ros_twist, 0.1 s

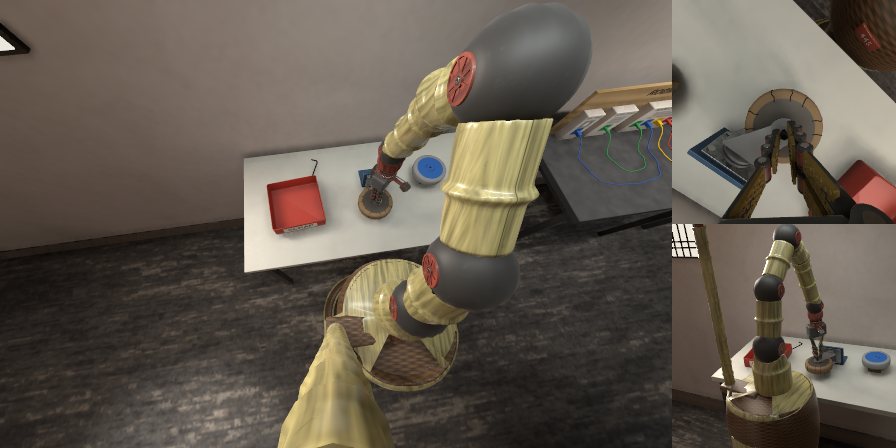R 451 11 932, 0 -1 -100, -76 65 -1, 11. Camera 33 190 1728, 36 -1 -93, -3 -100 0

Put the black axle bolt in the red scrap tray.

twist: {linear: {x: 0.000, y: 0.000, z: 0.000}, angular: {x: 0.00, y: 0.00, z: 0.00}}
gripper: {position: 0.000}
